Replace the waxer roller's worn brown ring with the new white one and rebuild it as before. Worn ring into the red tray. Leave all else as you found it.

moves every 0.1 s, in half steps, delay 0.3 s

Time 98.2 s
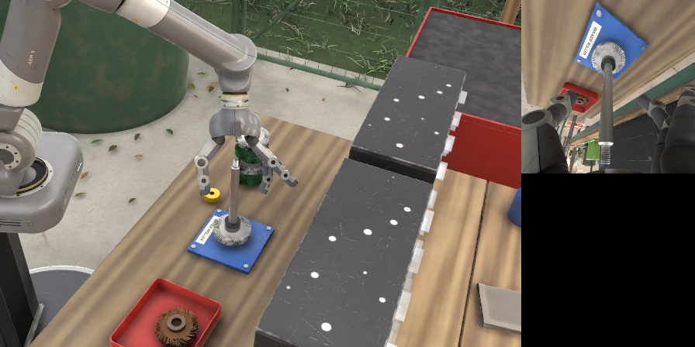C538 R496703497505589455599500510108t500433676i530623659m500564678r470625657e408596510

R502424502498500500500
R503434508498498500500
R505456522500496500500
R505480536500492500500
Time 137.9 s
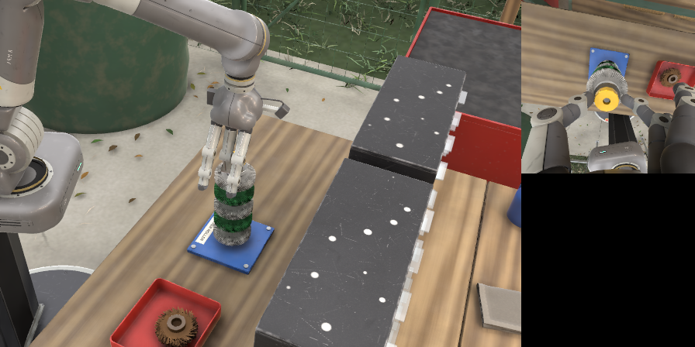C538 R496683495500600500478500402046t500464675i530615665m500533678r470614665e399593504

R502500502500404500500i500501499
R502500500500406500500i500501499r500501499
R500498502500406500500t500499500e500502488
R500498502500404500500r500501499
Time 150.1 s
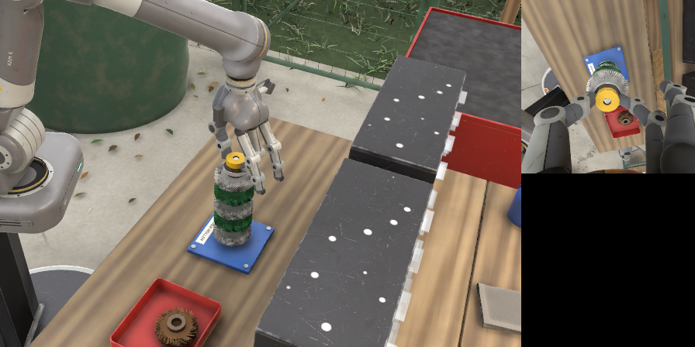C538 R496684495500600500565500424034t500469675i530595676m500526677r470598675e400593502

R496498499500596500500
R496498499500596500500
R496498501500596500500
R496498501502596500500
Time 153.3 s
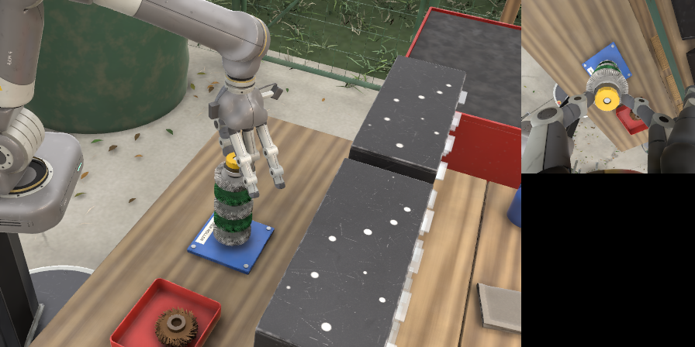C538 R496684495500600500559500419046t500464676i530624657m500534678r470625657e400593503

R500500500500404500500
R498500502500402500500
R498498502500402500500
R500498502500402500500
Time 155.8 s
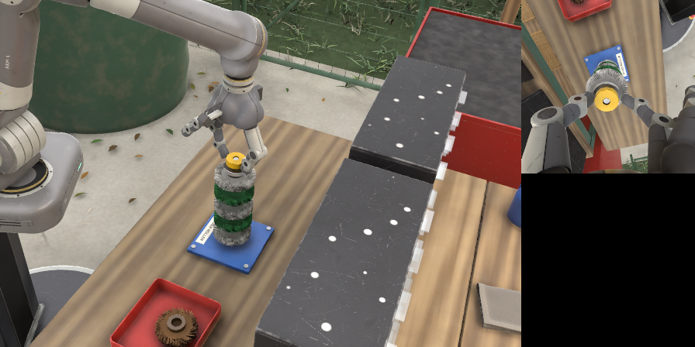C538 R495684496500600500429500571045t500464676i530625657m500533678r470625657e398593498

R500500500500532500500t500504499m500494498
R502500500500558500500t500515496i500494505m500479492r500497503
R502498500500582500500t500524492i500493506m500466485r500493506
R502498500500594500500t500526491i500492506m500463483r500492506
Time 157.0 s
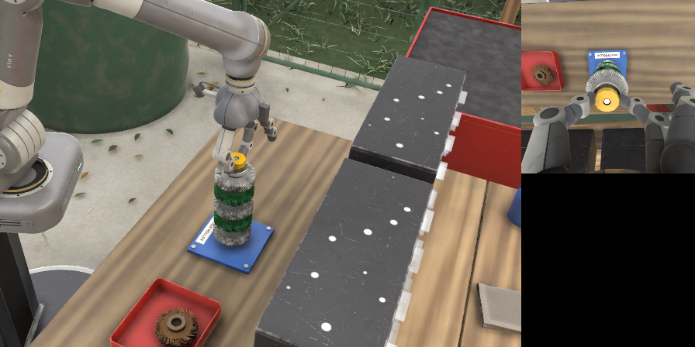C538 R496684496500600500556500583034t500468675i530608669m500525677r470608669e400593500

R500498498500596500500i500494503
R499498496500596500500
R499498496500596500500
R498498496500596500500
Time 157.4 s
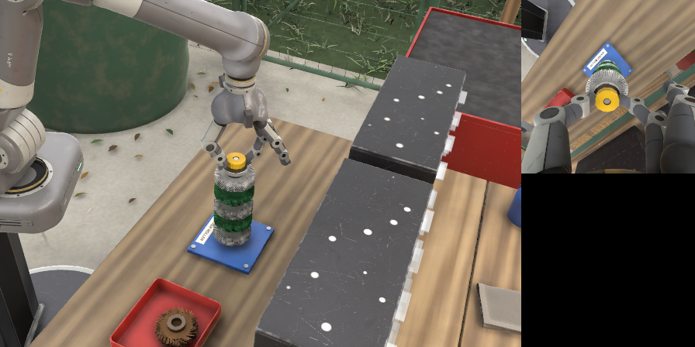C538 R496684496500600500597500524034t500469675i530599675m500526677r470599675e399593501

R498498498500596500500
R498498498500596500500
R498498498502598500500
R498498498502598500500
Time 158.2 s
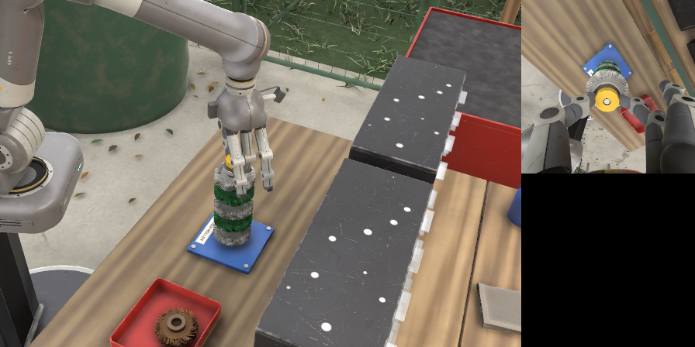C538 R496684495500600500532500405034t500468675i530595676m500525677r470598675e400593503

R496498501500596500500
R496498501500596500500
R498498500502596500500
R498498502502596500500
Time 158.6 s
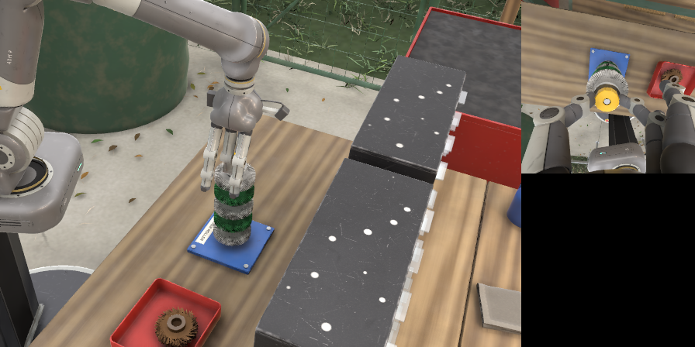C538 R496684495500600500461500408034t500468675i530595676m500525677r470598675e399593504

R498498502500596500500
R498498502500590500500
R498498502500574500500
R498498502502550500500
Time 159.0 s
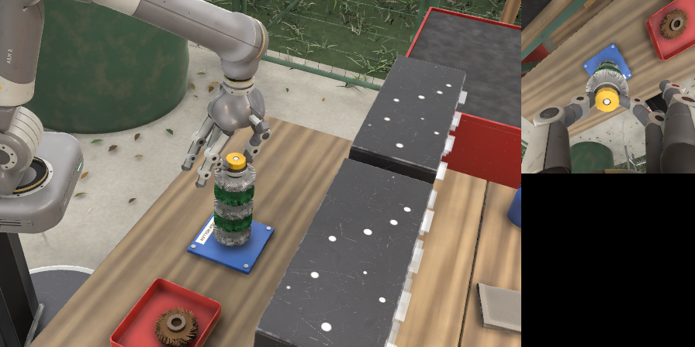C538 R495684495500600500409500458034t500468675i530595676m500525677r470598675e399593505

R498498500502524500500
hold
hold
hold
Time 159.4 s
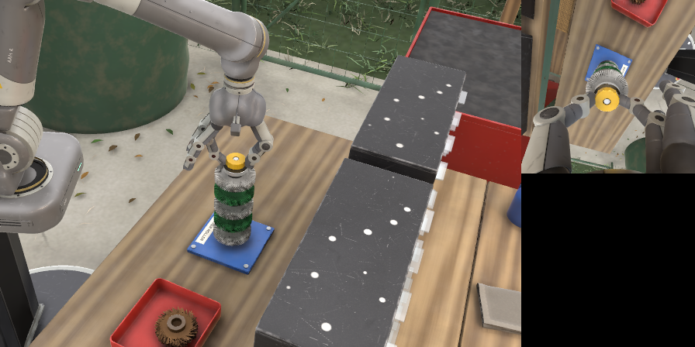C538 R495684496500600500401500511034t500468675i530595676m500525677r470598675e399593505

R500496500t500523492m500465485
Rt500511497m500484495
Rt500499500m500500501
R498496500t500498500m500501500
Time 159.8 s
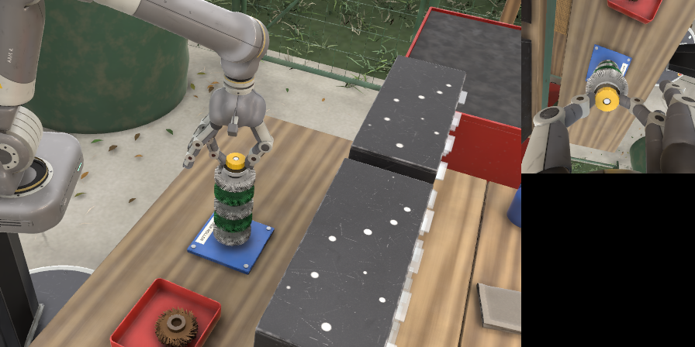C538 R495684496500600500401500513034t500468675i530595676m500525677r470598675e399593505

Rt500497500m500502500
R500496500t500497500m500503499
R500482500t500491500i500511494m500512500r500510494
R500464498t500482500i500517491m500520500r500515491
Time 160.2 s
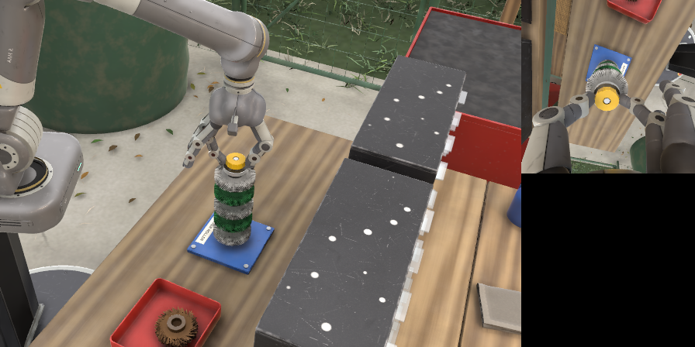C538 R495684496500600500401500514038t500466676i530595676m500527678r470598675e399593505

R497448494t500476500i500522486m500525500r500515490
R496438488t500479500i500516489m500522500r500513490
R492442471t500487500i500512491r500512491
R488456453t500494500i500507494r500509493
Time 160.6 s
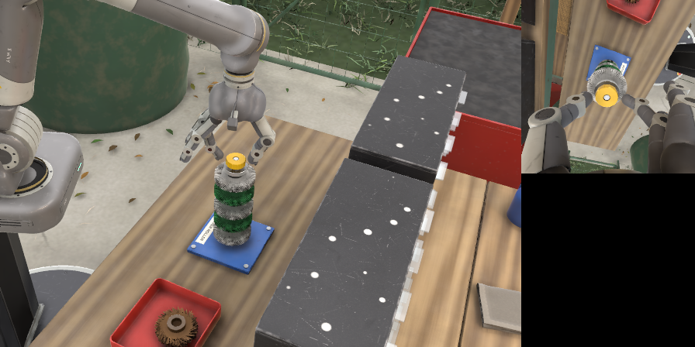C538 R495680496500600500401500514058t500457676i530605672m500538678r470607671e398592505

R483468432r500505495
R482474420i500503497r500502498
R480478422
R483480432
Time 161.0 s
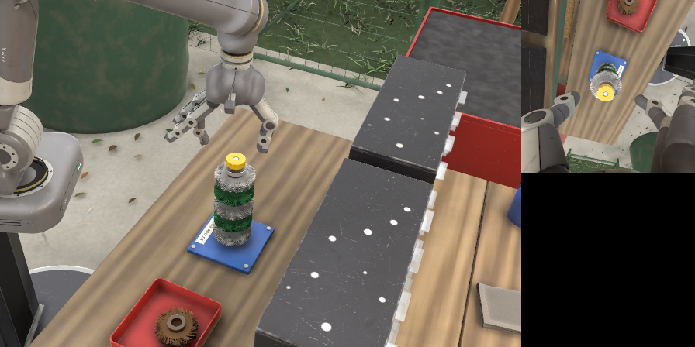C538 R493668489500600500401500514098t500438676i530622659m500559678r470622659e396592504

R488486453i500505496
R492492471
R496496486i500502498
hold
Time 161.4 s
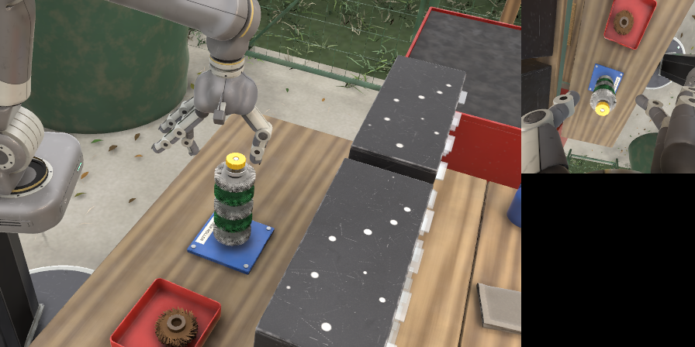C538 R489663473500600501401500514099t500438676i530622660m500560678r470625657e395592502

hold
hold
hold
hold
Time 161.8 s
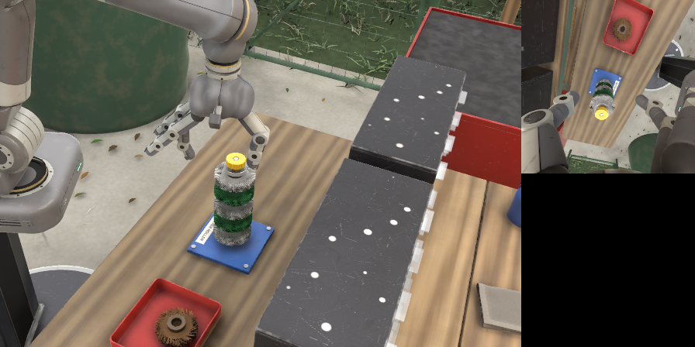C538 R488661469500600501401500514099t500438676i530625657m500560678r470625657e395592501

hold
hold
hold
hold
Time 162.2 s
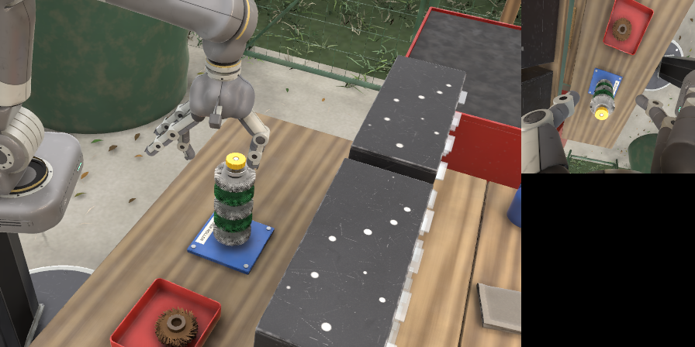C538 R488661469500600500401500514099t500437676i530625657m500560678r470625657e395592501

hold
hold
hold
hold
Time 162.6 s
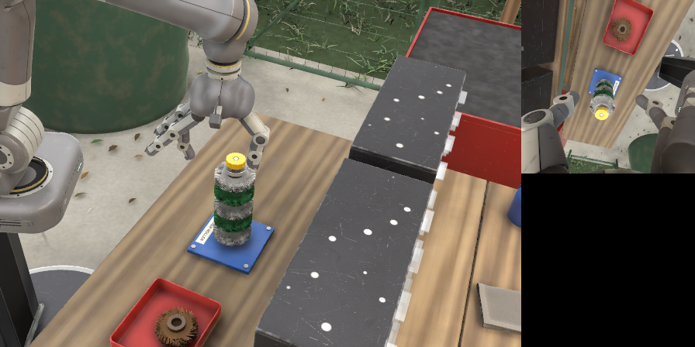C538 R488661469500600500401500514099t500437676i530625657m500560678r470625657e395592501

done
